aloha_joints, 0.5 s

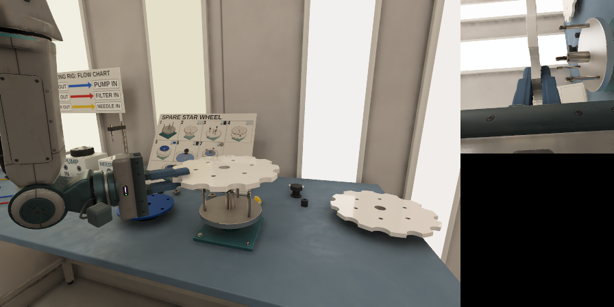R joints 4 48 7 132 -122 94 86, 530 -170 1027, 54 -84 0, -1 -1 -100, 10. Torso joints 599. Base. Camera 112 -314 1172, 97 11 -23, 11 -99 -2
[0.061, 0.838, 0.121, 2.295, -2.125, 1.643, 1.502, 0.09, 0.599, 0.000, 0.000, 0.000]

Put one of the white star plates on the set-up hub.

[0.061, 0.963, 0.091, 2.163, -2.164, 1.646, 1.515, 0.00, 0.599, 0.000, 0.000, 0.000]
